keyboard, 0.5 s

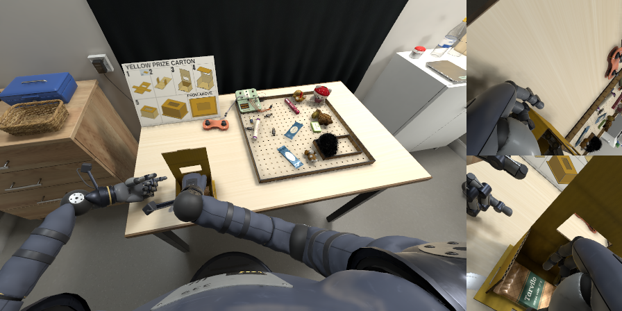R -143 597 262, -2 100 7, -18 -8 98, 38, tips 15 10 125, 15 83 126, 6 43 73, -10 40 65, -22 39 57. L -263 551 299, 94 -13 33, 1 -92 -39, 53, tips 15 -1 124, 15 -93 126, 7 -44 74, -10 -40 66, -21 -39 59. Head -7 54. Camera 1390, 0 81 58, 100 0 0

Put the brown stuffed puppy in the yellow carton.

R> d68 r54 s3 i11 q5 little 1 0 1 L> x1
